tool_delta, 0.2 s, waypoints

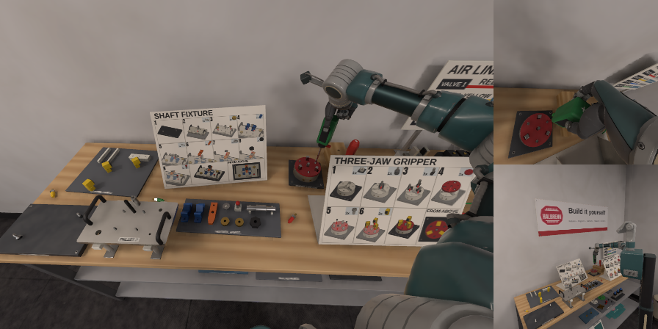R 282 413 568, 0 100 0, 61 0 79, 36, tips 14 20 124, 23 70 125, 6 70 125, -10 43 56, -22 42 51. Base. Head -20 47. Camera 663, 0 73 68, 100 0 0

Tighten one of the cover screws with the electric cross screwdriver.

R500500505500500501486t503540485i499481494m500481492r500499500l501499500 B500500500
